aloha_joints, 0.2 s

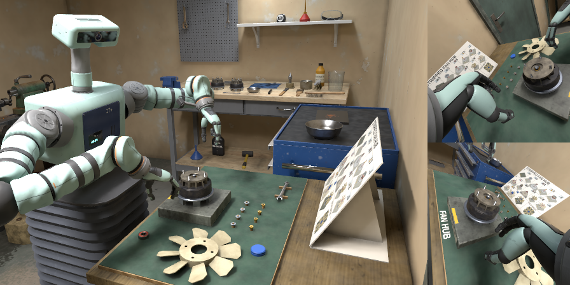R joints 48 70 -41 136 86 -71 64, 390 -129 117, -13 21 -97, 83 56 1, 44, tips 12 12 104, 20 69 105, 5 68 105. L joints 59 65 -32 131 99 -94 78, 432 139 199, -6 -14 -99, -90 43 0, 30, tips 13 -10 104, 12 -68 105, 5 -37 62. Torso joints 245. Base. Camera 885 -912 583, -37 87 -32, 93 37 -4
[1.037, 1.137, -0.565, 2.278, 1.733, -1.646, 1.362, 0.37, 0.013, -0.010, 0.104, 0.012, -0.068, 0.105, 0.005, -0.037, 0.062, 0.844, 1.217, -0.717, 2.366, 1.500, -1.236, 1.123, 0.54, 0.012, 0.012, 0.104, 0.020, 0.069, 0.105, 0.005, 0.068, 0.105, 0.245, 0.000, 0.000, 0.000]

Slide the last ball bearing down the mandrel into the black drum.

[1.019, 1.173, -0.514, 2.267, 1.801, -1.672, 1.181, 0.37, 0.012, -0.010, 0.104, 0.012, -0.069, 0.105, 0.005, -0.037, 0.062, 0.790, 1.283, -0.700, 2.375, 1.553, -1.182, 0.871, 0.54, 0.012, 0.011, 0.104, 0.020, 0.068, 0.106, 0.005, 0.067, 0.105, 0.245, 0.000, 0.000, 0.000]
